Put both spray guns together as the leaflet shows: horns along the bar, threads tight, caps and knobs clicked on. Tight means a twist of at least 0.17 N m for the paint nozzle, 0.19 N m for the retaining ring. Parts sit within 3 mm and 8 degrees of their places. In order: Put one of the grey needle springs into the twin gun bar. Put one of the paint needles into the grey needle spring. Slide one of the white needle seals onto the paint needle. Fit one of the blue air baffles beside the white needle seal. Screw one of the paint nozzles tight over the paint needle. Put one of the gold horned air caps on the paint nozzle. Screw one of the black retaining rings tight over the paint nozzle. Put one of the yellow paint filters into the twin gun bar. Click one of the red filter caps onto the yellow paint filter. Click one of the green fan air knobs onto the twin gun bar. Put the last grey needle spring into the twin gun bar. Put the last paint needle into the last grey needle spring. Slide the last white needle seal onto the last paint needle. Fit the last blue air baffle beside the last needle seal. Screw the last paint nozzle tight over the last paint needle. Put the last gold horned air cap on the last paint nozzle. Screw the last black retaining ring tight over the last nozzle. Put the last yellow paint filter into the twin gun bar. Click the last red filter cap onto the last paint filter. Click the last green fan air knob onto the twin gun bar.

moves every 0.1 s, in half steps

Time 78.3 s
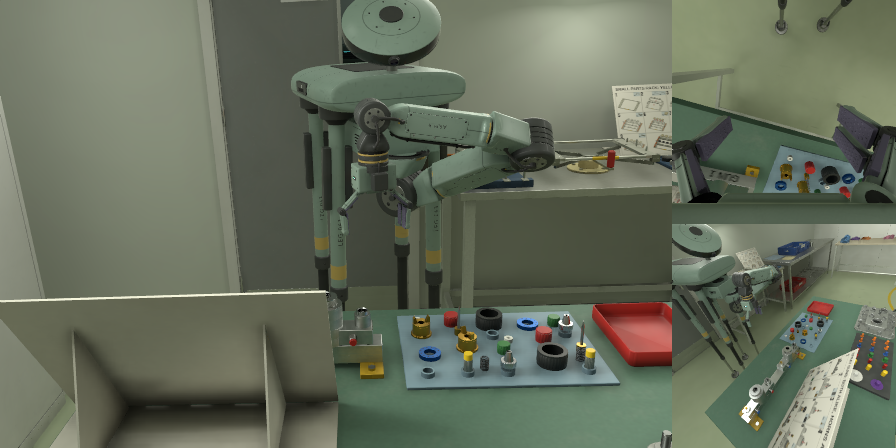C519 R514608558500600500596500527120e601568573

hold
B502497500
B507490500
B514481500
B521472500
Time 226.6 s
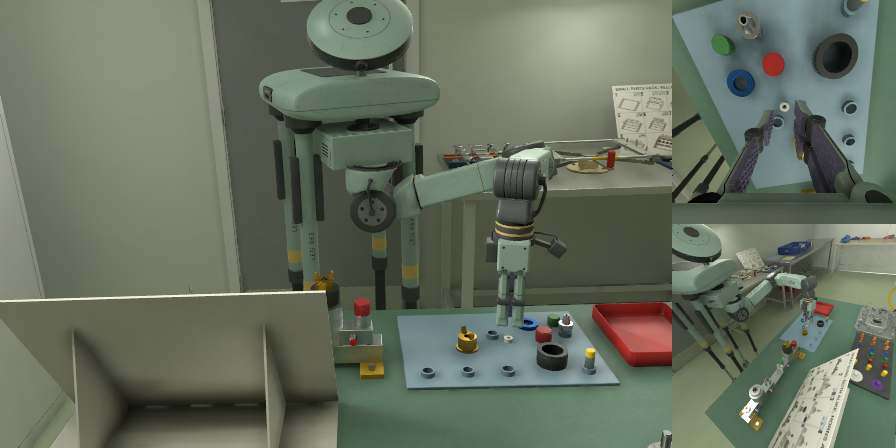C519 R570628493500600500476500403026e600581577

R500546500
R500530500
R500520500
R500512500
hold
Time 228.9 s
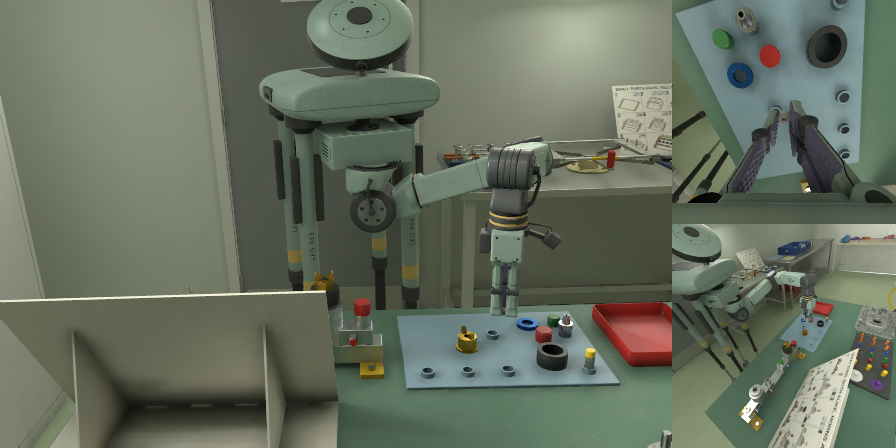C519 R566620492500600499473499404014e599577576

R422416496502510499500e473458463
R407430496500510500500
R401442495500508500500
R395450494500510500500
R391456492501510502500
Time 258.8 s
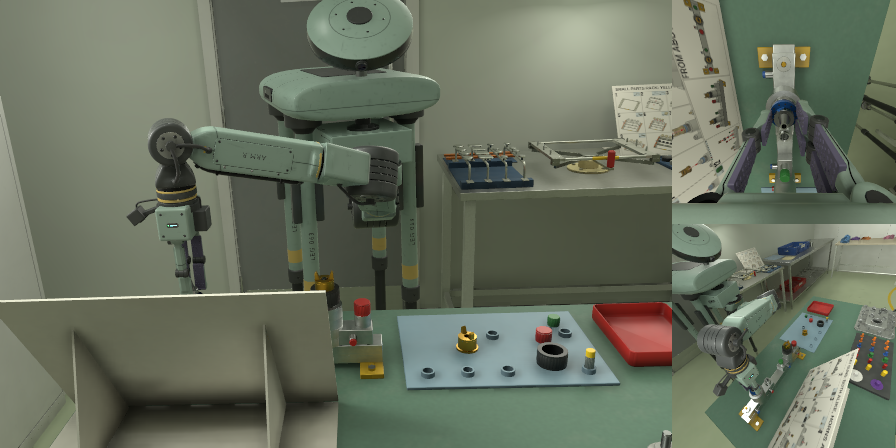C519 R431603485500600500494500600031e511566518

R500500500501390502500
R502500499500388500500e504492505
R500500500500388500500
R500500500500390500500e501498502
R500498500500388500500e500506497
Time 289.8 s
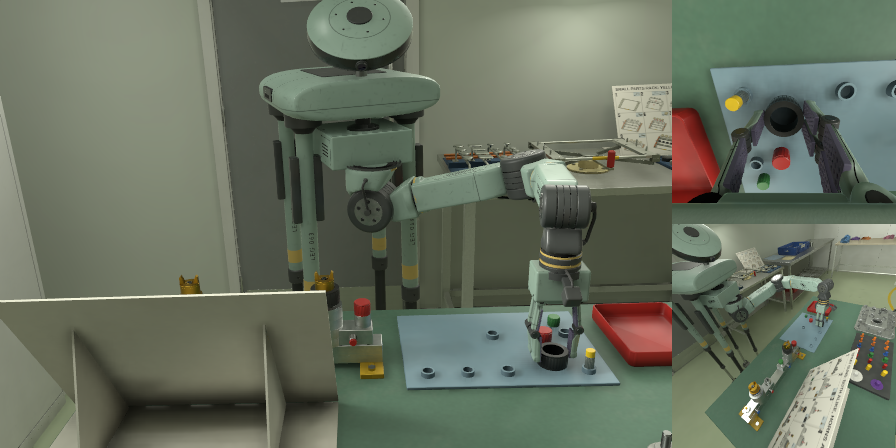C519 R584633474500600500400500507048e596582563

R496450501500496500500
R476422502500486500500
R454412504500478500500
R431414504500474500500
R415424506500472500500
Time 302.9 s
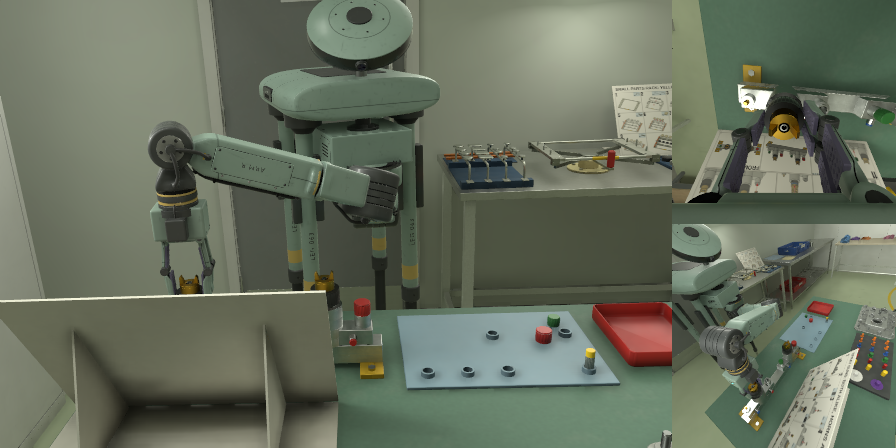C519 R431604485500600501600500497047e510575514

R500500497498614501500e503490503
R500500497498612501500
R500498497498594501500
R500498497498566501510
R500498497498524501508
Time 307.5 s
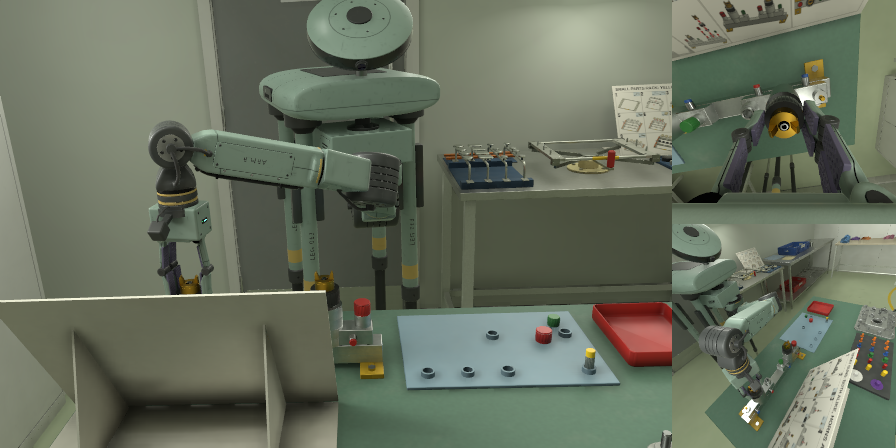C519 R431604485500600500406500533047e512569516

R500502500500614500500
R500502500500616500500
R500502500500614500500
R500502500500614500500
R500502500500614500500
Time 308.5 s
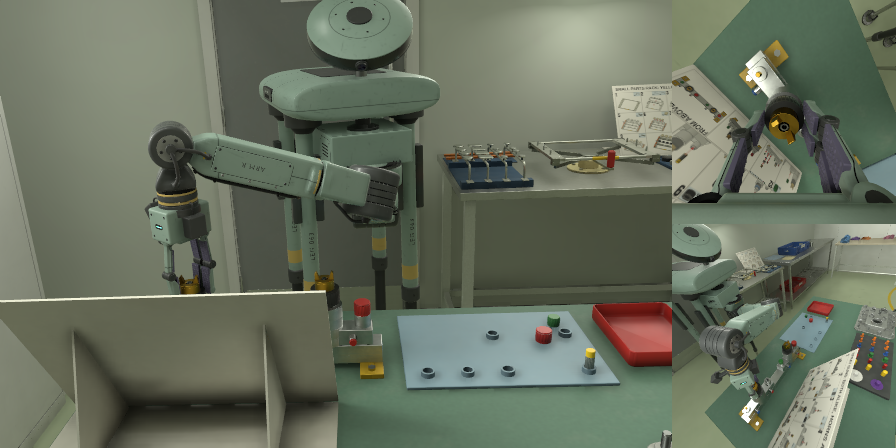C519 R431604485500600500571500571047e510575514

R502502499500616500500e503492503
R502502499500614500500
R502502499500612500500
R502502499500612500500
R502502499498612501500e504492502
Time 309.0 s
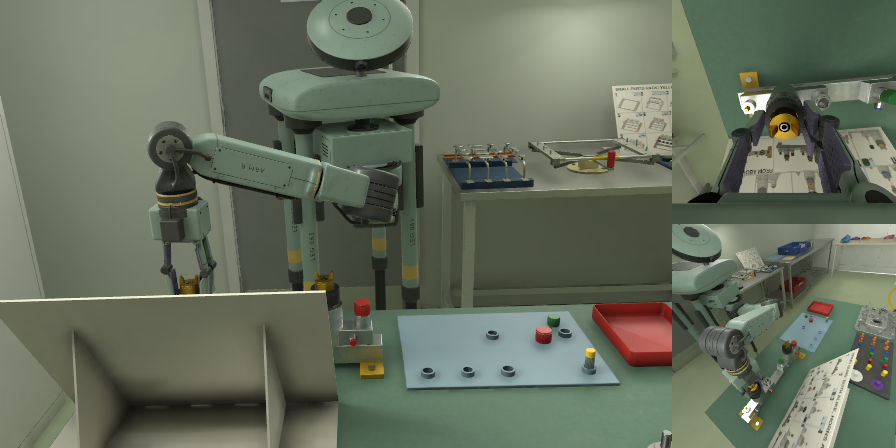C519 R431604485500600501597500478047e510576514

R502502499498612501500
R502502499500592500500
R500502497500566500510
R500502497500526500508
R502500499500484500500
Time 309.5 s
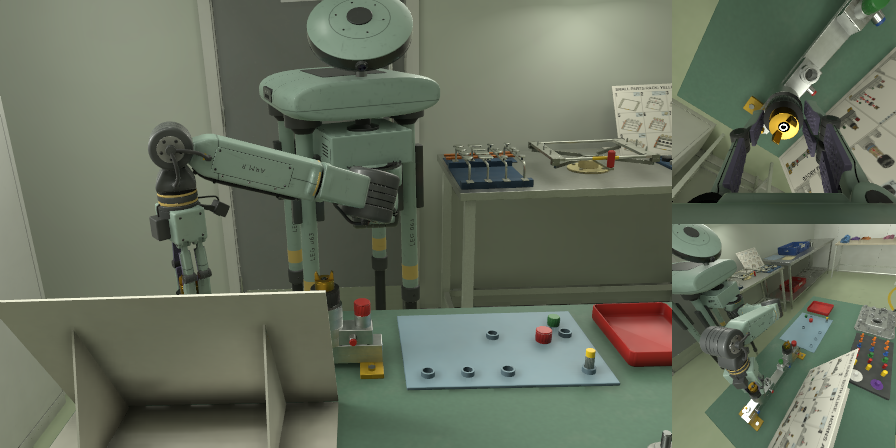C519 R431604484500600500561500421053e510575514

R500500500500436500500
R498500501500404500500
R498500501500390500500
R500500500500388500500
R500500500500382500500
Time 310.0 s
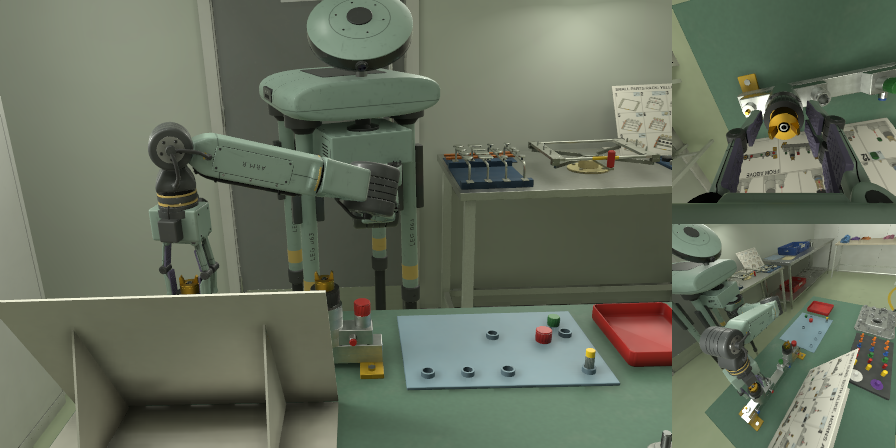C519 R431605484500600500599500488056e511572515

R500498500500386500500
R500500500500386500500
R500500500500384500500
R500500500500386500500
R500498500500386500500
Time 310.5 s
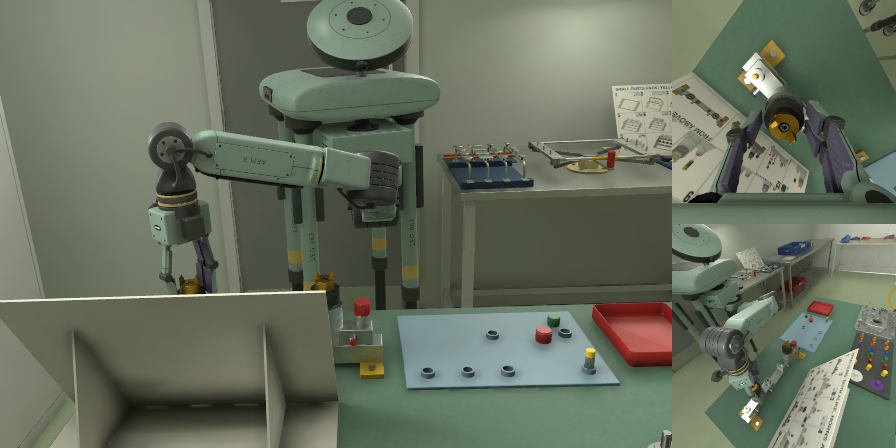C519 R431605485500600500562500578056e512568517

R500498500500386500500
R500500500500386500500
R500500500500384500500e503494503
R500500500500384500500
R500500500500386500500e503500500
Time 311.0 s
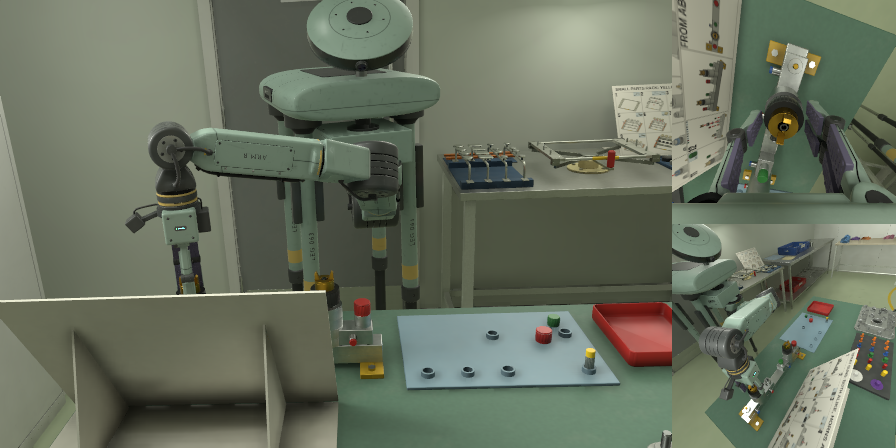C519 R431604485500600500466500594056e512565519

R500500500500386500500e502502499
R500500500500384500500
R502500499500384500500e502504499
R500500500500386500500
R500502500500384500500e500500500
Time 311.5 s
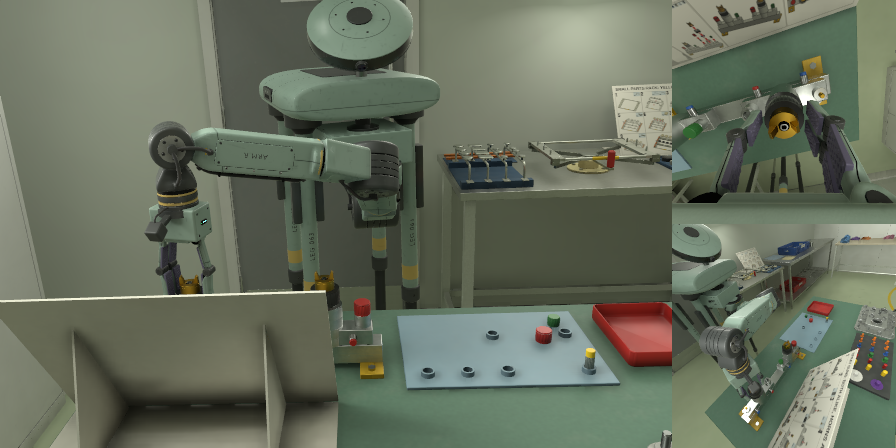C519 R431604485500600500402500521056e512565519

R500500500499386498500e499502498
R500500500500386500500
R500500500500384500500e502502499
R500500500500390500483e500506497
R498500501500420500500
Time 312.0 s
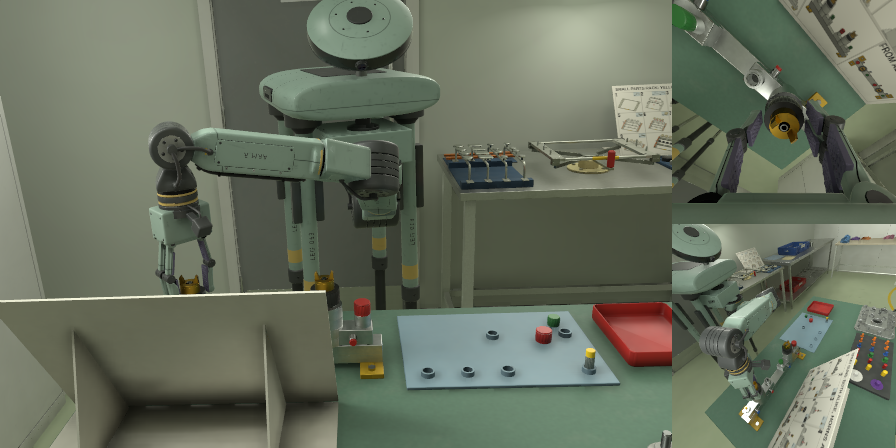C519 R431604485500600500431500428055e512565518

R500500500500452500500
R500500500500480500500
R500500500500494500500
hold
hold
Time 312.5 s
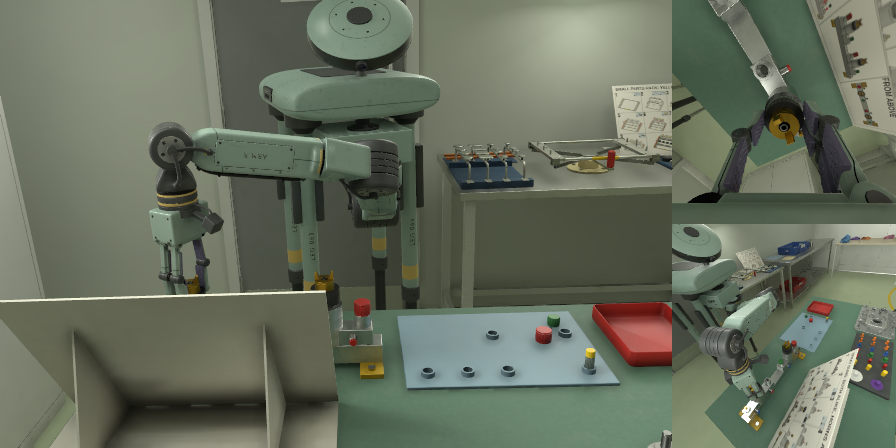C519 R431604485500600500448500415048e512564519

hold
hold
R500500500500526500500
R500500500500556500500
R500500500500586500500
R500500500500602500500
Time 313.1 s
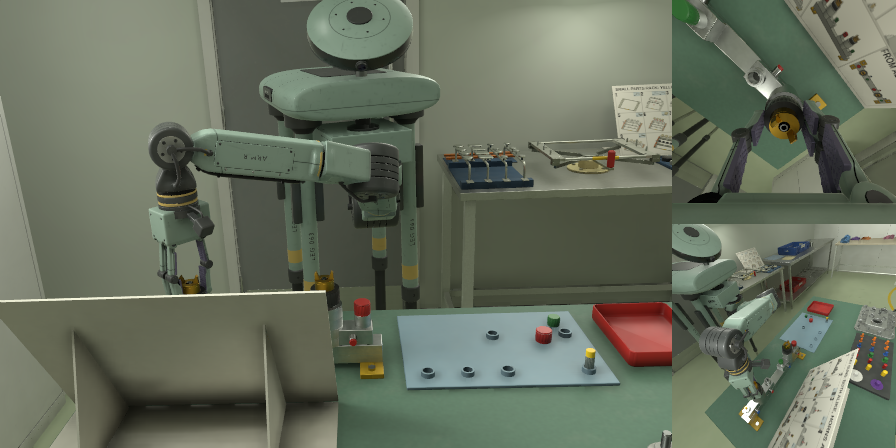C519 R431604485500600500422500438048e512566518

R500500500500610500500
R500500500500610500500
R500500500500614500500
R500500500500612500500
R500500500500612500500
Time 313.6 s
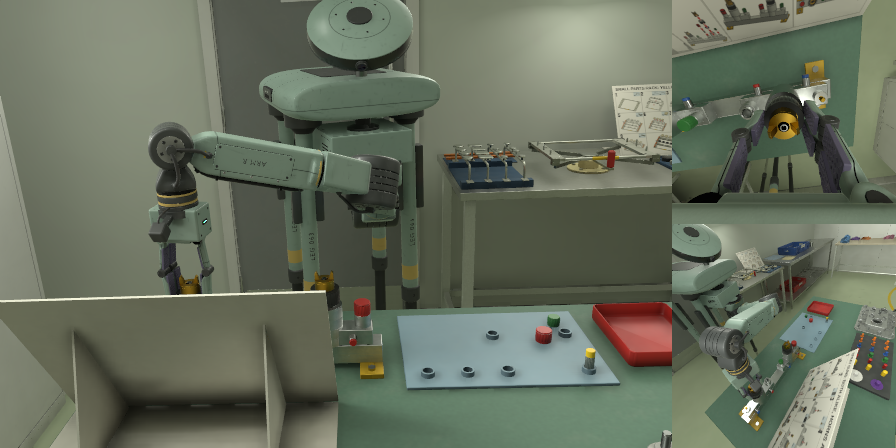C519 R431605485500600500405500531048e511571516

R500500500500612500500
R500500500500614500500
R500500500500612500500
R500500500500614500500
R502500499500614500500
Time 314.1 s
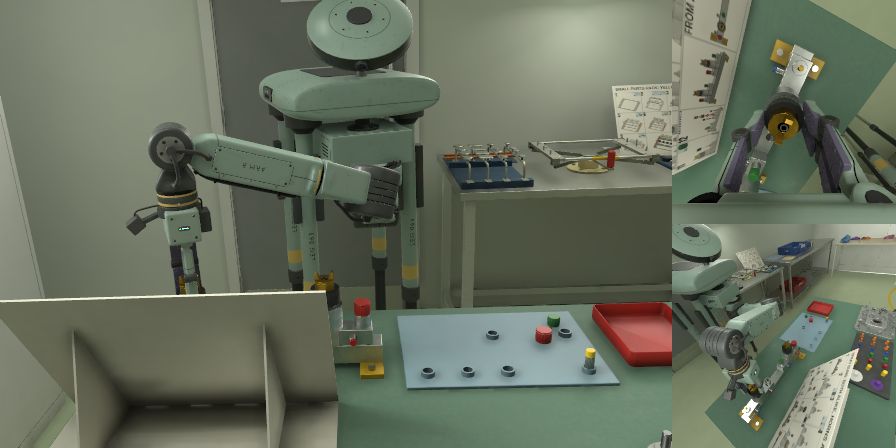C519 R431605485500600500474500597048e511574514

R502500499500612500500e500498500
R502500499500610500500
R502500499500614500500
R500500500500614500500
R500500500500614500500e501490504
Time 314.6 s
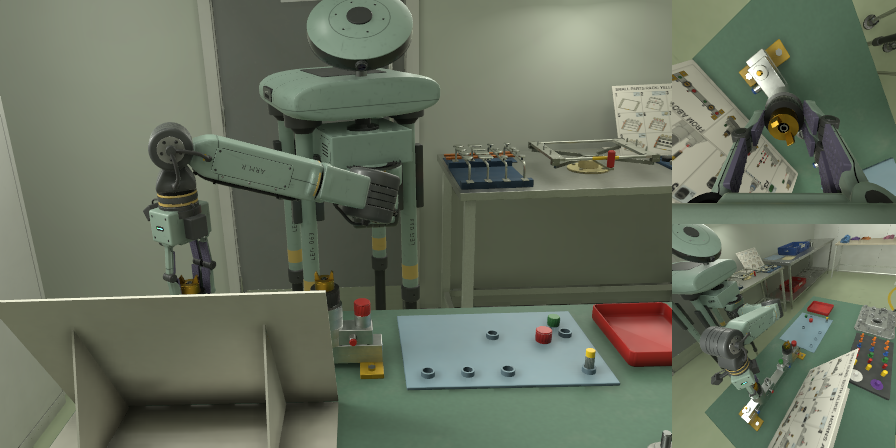C519 R431605485500600500568500574048e510576514

R502500499500612500500
R502500499500614500500
R502500499500614500500
R500500500500612500500e501492502
R501500502500610500500
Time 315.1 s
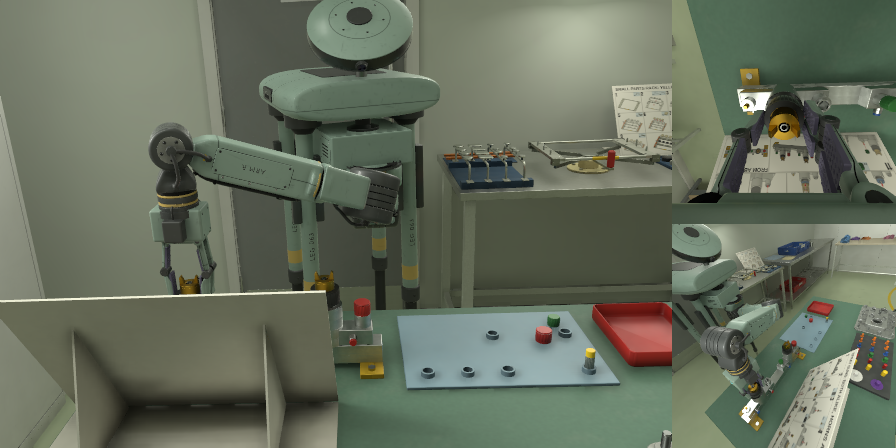C519 R431605485500600501599500484048e510575514

R502500499498592501500
R500500500500574500500
R502500499500548500500
R500500497500530500500
R499500498500516500500
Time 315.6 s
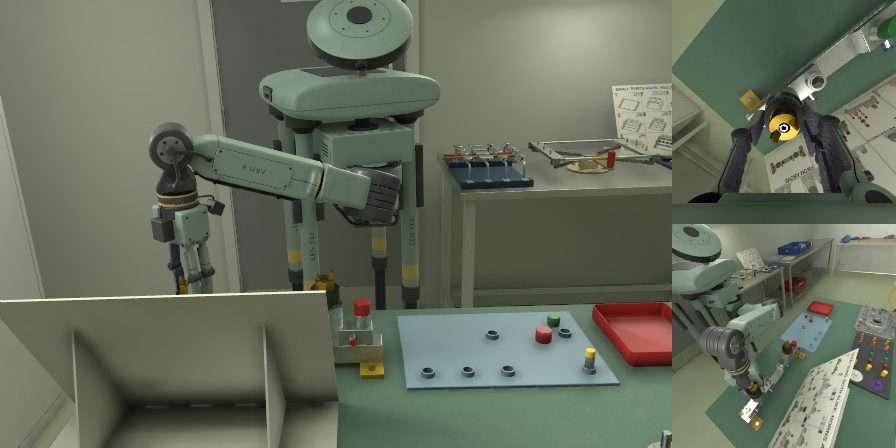C519 R431605485500600500575500434048e510576514

hold
hold
R503500500500502500511
hold
hold
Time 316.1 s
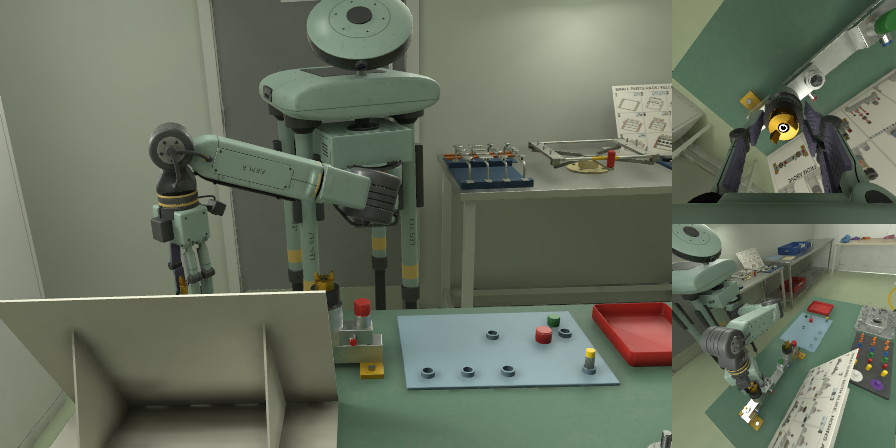C519 R431605484500600500574500433054e511576514

hold
R498496501
R498476501
R500452500
R512424498500494500500
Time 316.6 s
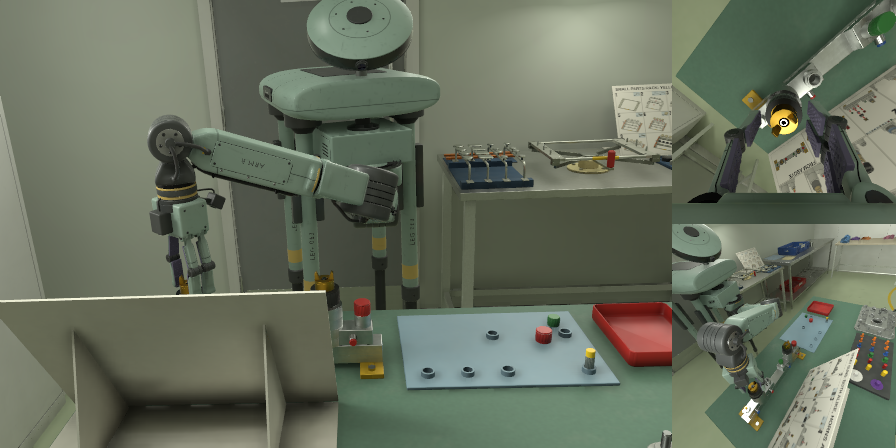C519 R431600485500600500573500432059e509573515

R526412497499488498500
R555420495500482500500e526450523
R581438492500478500467e559452522
R605458487500476500500e585464519
R608474488500478500500e591476517
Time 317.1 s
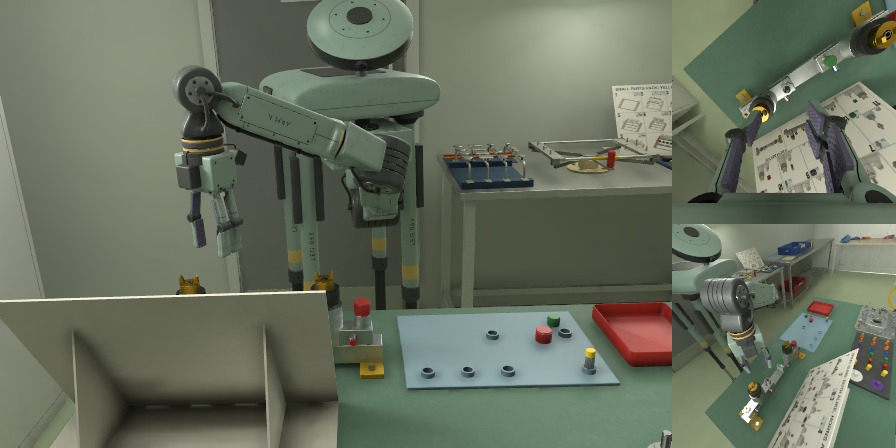C519 R447582483500600500583500445055e519562520

R611486488502478499500e592488519
R611492488502478499500e587492520
R614496488502476499500
R614500488502476499500
R611504488500478500500
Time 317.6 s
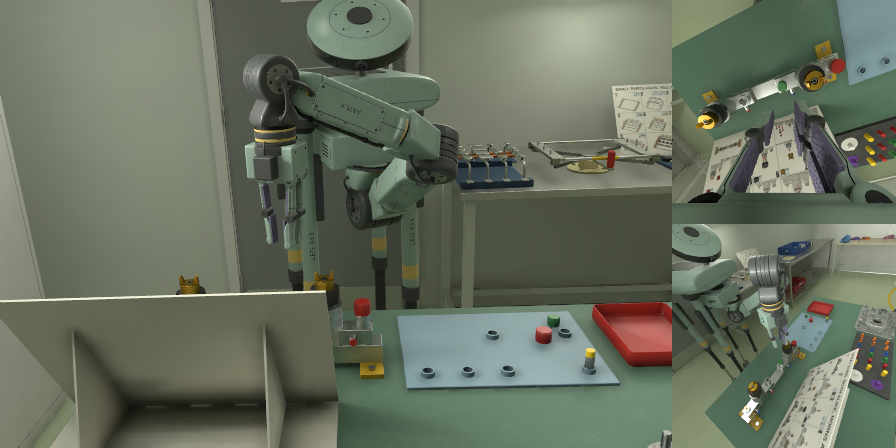C519 R476580480500600500593500463026e542560525

R611508488500478500500
R614510488502476499500
R611512488502478499500
R610514486500478497500e563506537
R611514488499478498500
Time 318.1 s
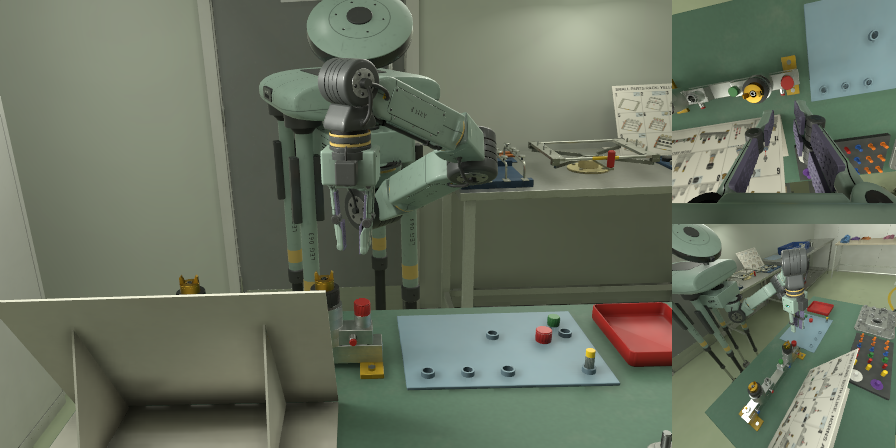C519 R504583476500600500598500482026e561563533

R612516489500476500500
R609518489502476499500
R608522488502478499500
R608522488500478500500
R609524489500476500500
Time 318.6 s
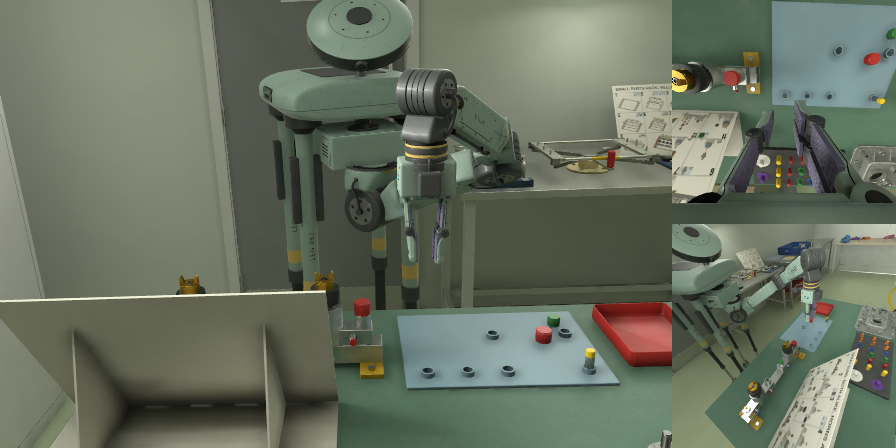C519 R533588473499600500600501502026e575568542

R609526489500476497500
R606528489500478497500
R605530487500478500500
R606532489500478500500
R606534489499478498500
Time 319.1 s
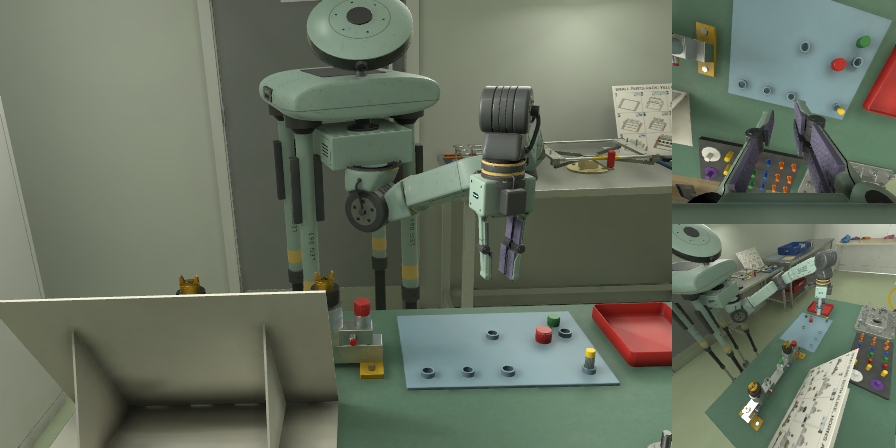C519 R561595470499600501597501523026e584573549

R604536489499478498500
R604540489499476498500
R602546490500476500500
R599552489499476498500
R584562489499478498500
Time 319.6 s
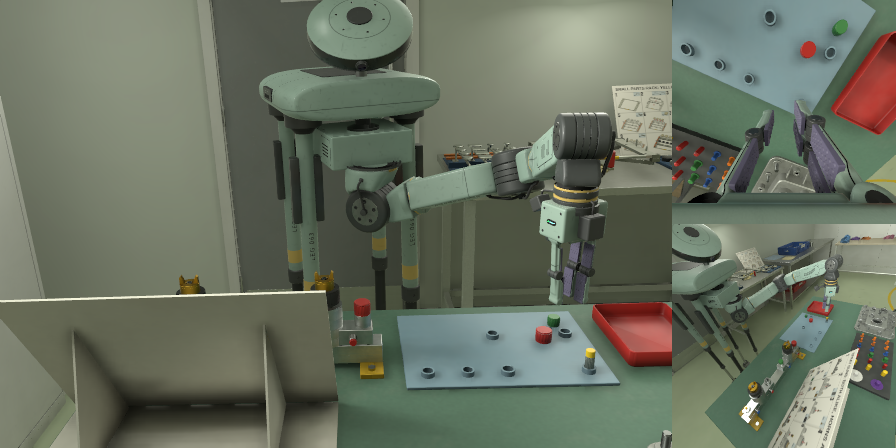C519 R587606467499600500591501542026e588578551

R568570492500480497500e512512511
R540564496499488498500e513508513
R516546497499494498500e510508512
R500526500
hold
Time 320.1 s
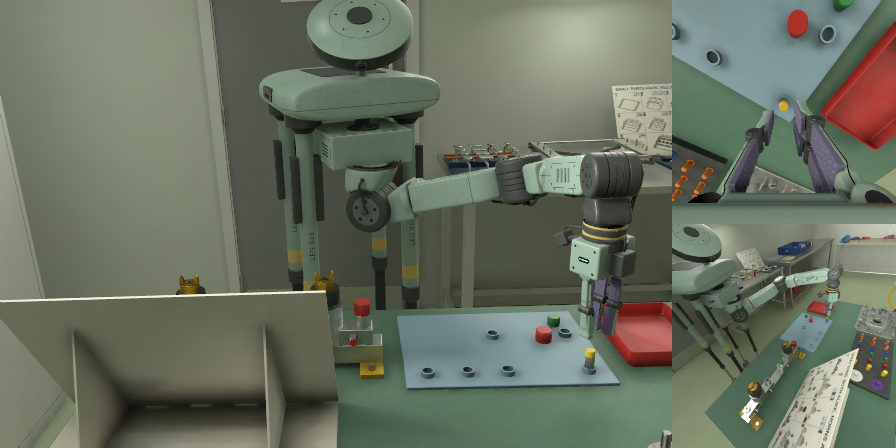C519 R597620466500600500586500551026e591582553

hold
R500500500
R499504498
R497518500
R497530500
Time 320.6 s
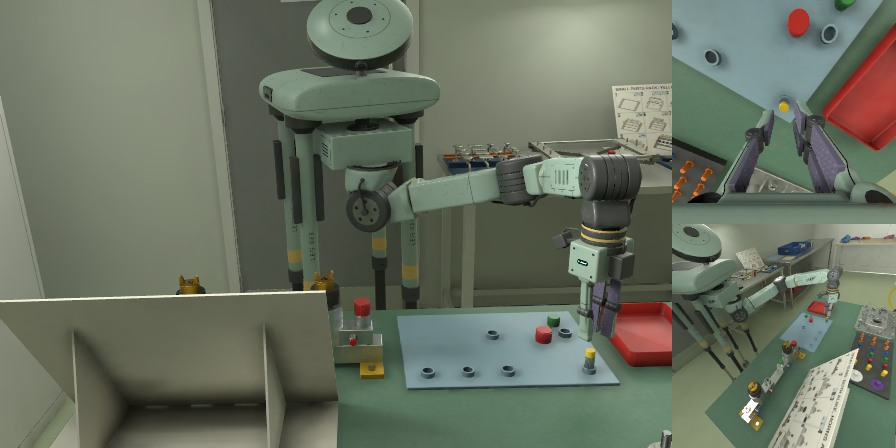C519 R596621466500600500586500551026e591582554

R500536500
R500534500
R500526500
R500518500500500500484
R500510500
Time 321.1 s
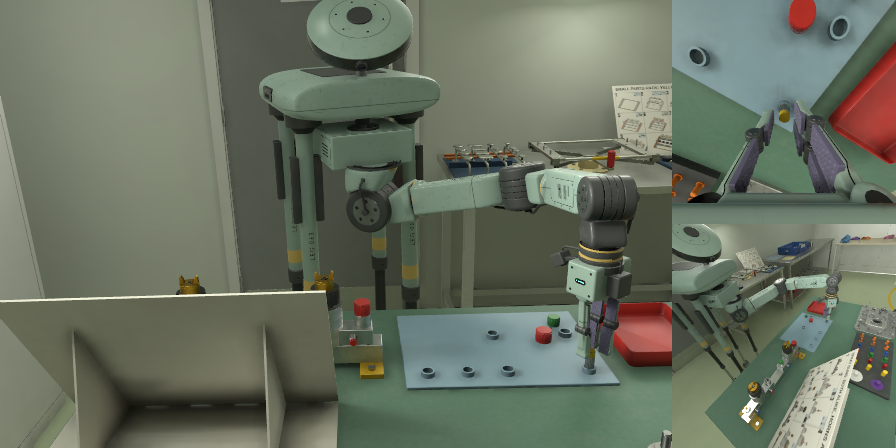C519 R596629466500600500586500551024e593586555

R500506500
hold
hold
R500476500
R497448500500500500497
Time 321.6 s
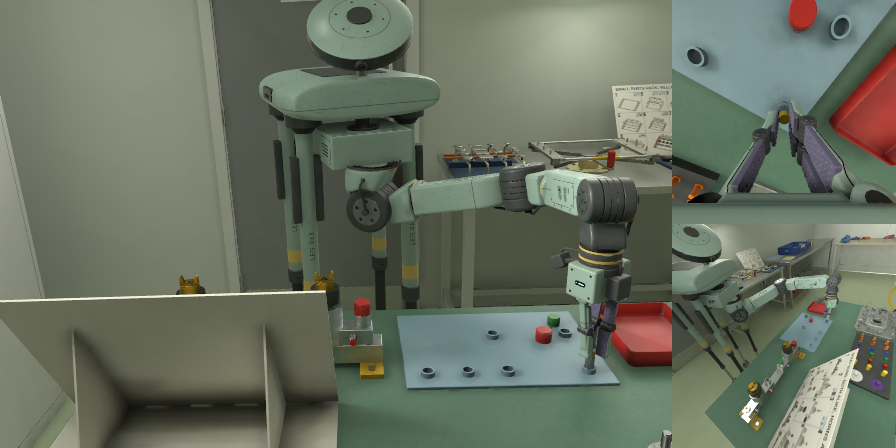C519 R596628466500600500586500551013e593586555

R481420502500496500497
R460408504500490500497
R434416507500486500505
R411430510500486500500
R398442513501484502500
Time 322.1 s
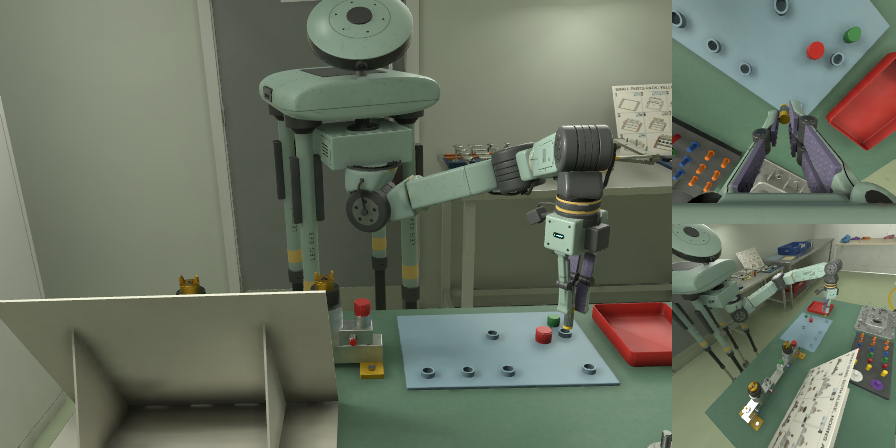C519 R584608468500600500581500558012e588575554

R392448512501484502500
R392456512501484502500
R389460512501484502500
R392464512501484502500
R388466513501484502500
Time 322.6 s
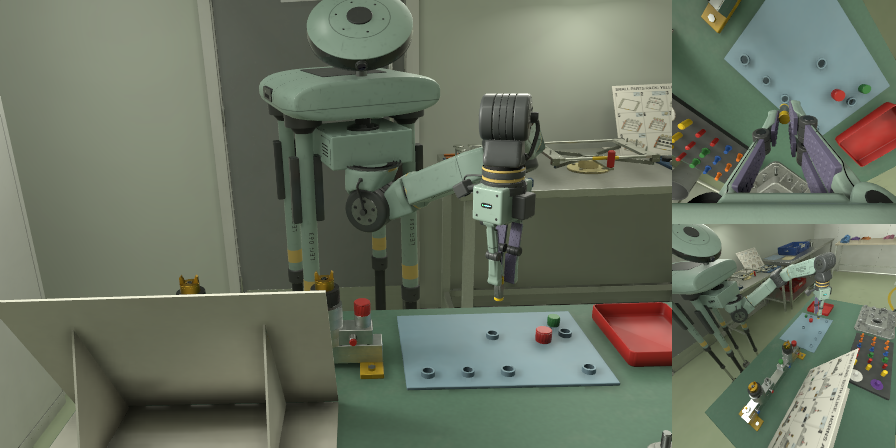C519 R556596471500600500572500569012e583567551

R385468513500484500500
R386470512500484500500
R386472512501484502500
R388474513500484503500
R386478512498486501500
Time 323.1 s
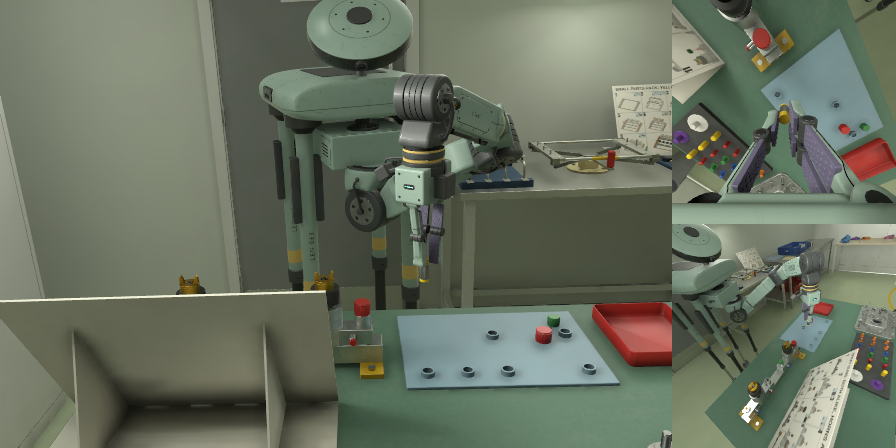C519 R526589475500600500561500579012e572560545

R386480512500486500500e452490462
R382482513501484502500e445494457
R382484513501484502500e440490461
R385486513500484500500e437494460
R383490514498484501500e434502456
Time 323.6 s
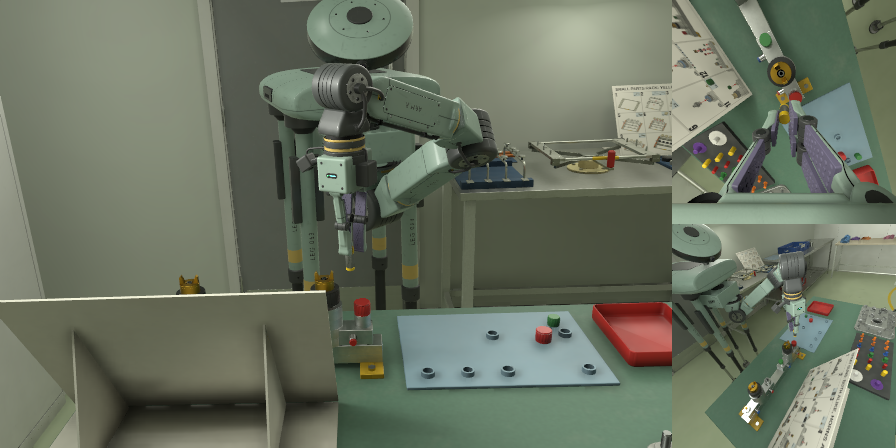C519 R497584478500600500550499587012e557556535

R385496513498484501500e430500461
R386498512500484500500
R385502513500484500500e421502466
R382510513498484501500e420516461
R386524512500484503500
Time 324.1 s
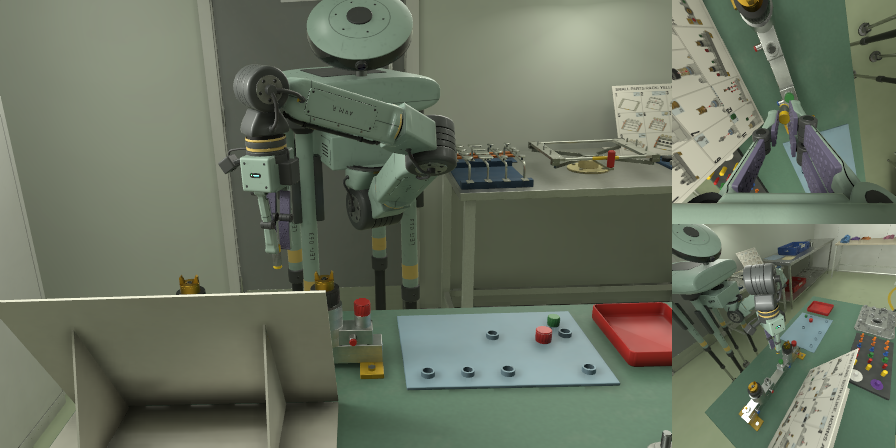C519 R467584482501600500536499593012e537557526

R394536511500484503500
R411558510498486501500
R437572507498488501500
R467570504500492500500
R488552502501496502500
